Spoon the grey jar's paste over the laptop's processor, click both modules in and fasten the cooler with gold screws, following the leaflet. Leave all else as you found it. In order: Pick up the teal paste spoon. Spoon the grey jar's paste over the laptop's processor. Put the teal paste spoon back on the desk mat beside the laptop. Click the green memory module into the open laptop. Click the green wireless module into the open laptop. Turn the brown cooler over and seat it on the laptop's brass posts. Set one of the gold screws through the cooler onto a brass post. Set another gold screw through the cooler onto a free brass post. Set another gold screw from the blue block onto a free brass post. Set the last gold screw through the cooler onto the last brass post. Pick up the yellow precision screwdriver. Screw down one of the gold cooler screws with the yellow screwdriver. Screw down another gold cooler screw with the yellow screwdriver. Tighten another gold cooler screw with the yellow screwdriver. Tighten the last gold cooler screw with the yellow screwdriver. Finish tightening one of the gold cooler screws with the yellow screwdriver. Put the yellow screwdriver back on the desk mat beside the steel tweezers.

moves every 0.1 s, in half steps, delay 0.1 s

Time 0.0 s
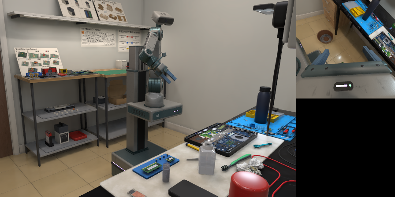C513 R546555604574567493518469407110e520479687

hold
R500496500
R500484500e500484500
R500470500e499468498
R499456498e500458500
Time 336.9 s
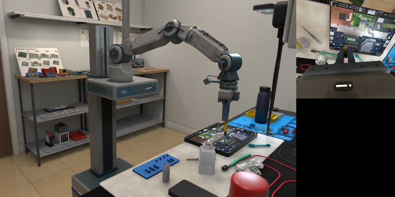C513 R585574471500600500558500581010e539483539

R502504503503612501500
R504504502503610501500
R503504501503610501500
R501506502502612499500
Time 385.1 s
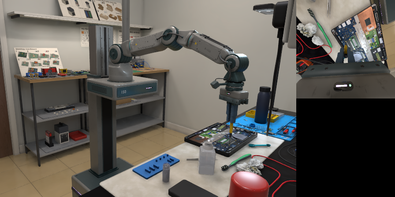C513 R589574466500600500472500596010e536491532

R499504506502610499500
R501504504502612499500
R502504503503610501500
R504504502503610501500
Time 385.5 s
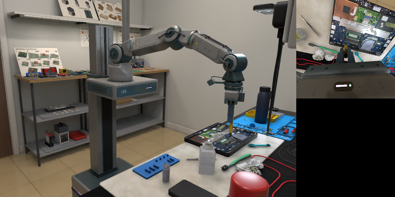C513 R588574467501600500551500586010e539491536

R502504503502610499500
R504504502502610499500
R504504502502610499500e513516513
R506504501502610499500
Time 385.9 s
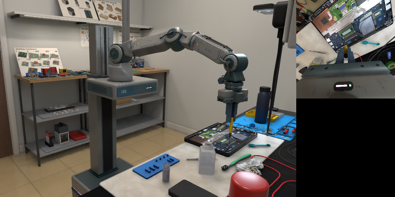C513 R589574467500600500597500524010e541492537

R504504499502610499500
R504504499502610499500
R503504498502610499500
R503504498502610499500
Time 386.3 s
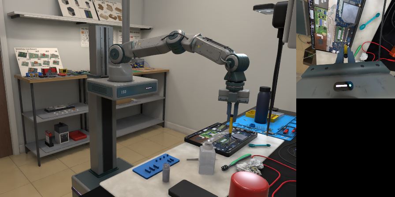C513 R590574467500600499584500446010e543495539

R503504498502612499500
R502504496502612499500
R502504496502610499500
R501504494502602499500
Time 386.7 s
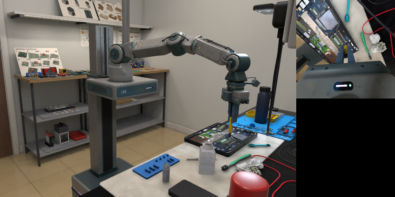C513 R591574467500600499519499402010e543498539

R499502496502566499500
R499498496
R499494498e503502505
R500492500
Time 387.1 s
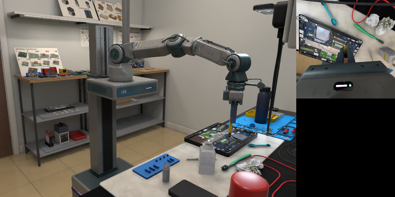C513 R591574466500600500470500404010e543499538

hold
hold
hold
hold
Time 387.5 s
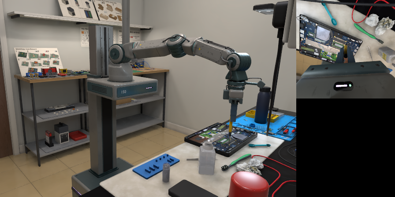C513 R591573466500600500471500404010e544500539

R502496503498456501500
R501496504498412501500
R500496507500392500500
R498496508500390500500
